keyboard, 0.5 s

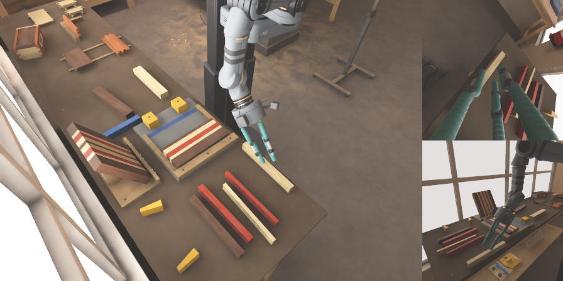R 196 790 561, 43 72 -55, 43 -70 -58, 35. Base. Camera 863, 0 78 62, 100 0 0

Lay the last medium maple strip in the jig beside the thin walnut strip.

> f3
